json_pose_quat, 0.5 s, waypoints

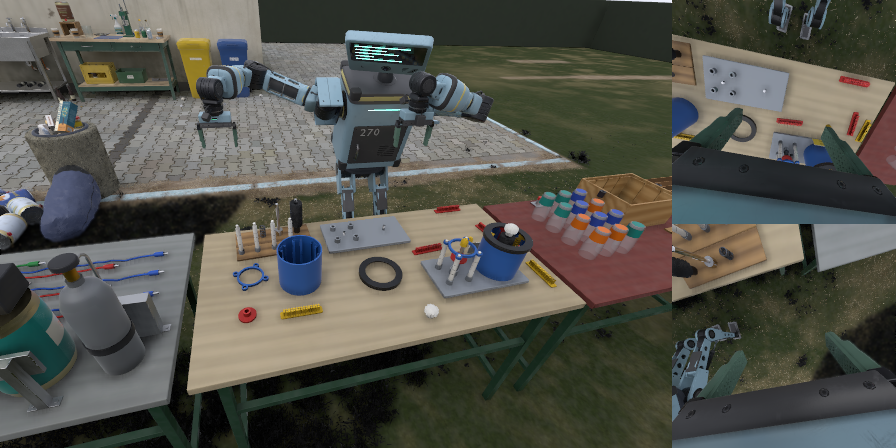R 223 -709 329, 0 0 -100, 0 -100 0, 110. L 433 0 389, 0 0 -100, 0 100 0, 110. Base. Camera 1473 -537 833, -78 20 -59, 21 98 4
{"right": {"position": [0.223, -0.709, 0.329], "rotation": [0.001, 1.000, 0.000, 0.001], "gripper": 0.110}, "left": {"position": [0.433, 0.000, 0.389], "rotation": [0.000, -0.001, 1.000, -0.001], "gripper": 0.110}, "base": [0.000, 0.000, 0.000]}

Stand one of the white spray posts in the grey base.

{"left": {"position": [0.433, -0.001, 0.389]}, "base": [0.011, -0.086, 0.004]}
